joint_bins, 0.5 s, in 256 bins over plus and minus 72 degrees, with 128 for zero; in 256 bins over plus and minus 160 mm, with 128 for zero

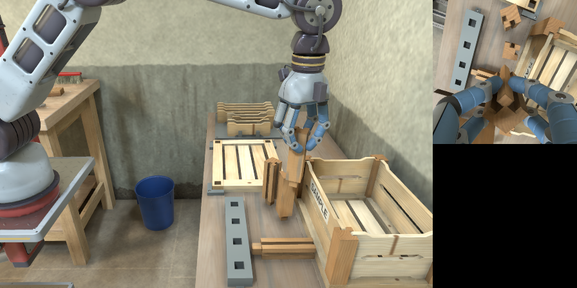R joints 6 39 67 0 74 -27, 962 -70 239, 0 -1 -100, 93 36 0, 5, tips 19 -9 146, 18 12 146, -18 12 146, -18 -11 146. Torso joints 377. Base. Camera 798 -627 522, -1 89 -46, 100 0 -1

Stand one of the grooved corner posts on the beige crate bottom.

114 129 113 128 142 123 0 128 128 128 128 128 128 128 128 128 128 128 128 128 128 128 128
